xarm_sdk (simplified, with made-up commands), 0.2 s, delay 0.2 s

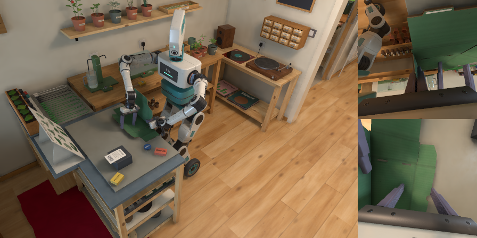R 529 -12 36, 18 -1 -98, 98 -3 18, 90. L 387 48 47, -4 -88 -47, 100 -3 -1, 3. Base. Camera 1265 1284 1307, -54 -55 -63, -74 67 5
right.set_servo_cartesian([528.8, -12.3, 36.2, 169.8, 0.2, 88.0])
right.set_gripper_position(599)
left.set_servo_cartesian([386.9, 48.3, 46.9, -178.8, 61.7, 89.1])
left.set_gripper_position(17)
base.move(0.0, 0.0, 0.0)

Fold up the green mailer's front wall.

right.set_servo_cartesian([516.0, -8.8, 52.0, 178.1, 0.2, 88.5])
right.set_gripper_position(598)
left.set_servo_cartesian([393.6, 48.0, 47.0, -180.8, 62.0, 88.4])
left.set_gripper_position(0)
